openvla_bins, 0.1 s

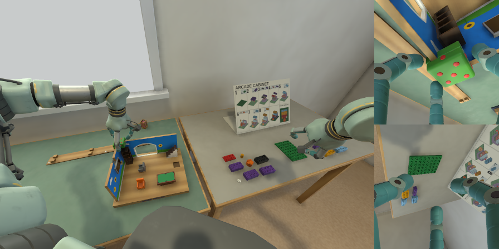R 437 57 504, 22 28 93, -3 -96 29, 49, tips 0 -41 146, 25 15 147, -24 14 147. L -301 67 618, -22 75 63, 16 66 -73, 59, tips 0 56 147, 24 -14 148, -24 -14 148. Base. Camera 590, 0 -78 -63

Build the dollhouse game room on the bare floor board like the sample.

128 128 128 128 128 128 88 128 128 128 128 128 128 128 128 128 128 128 128 128 128 128 112 128 128 128 128 128 128 128 128 128 128 128 128
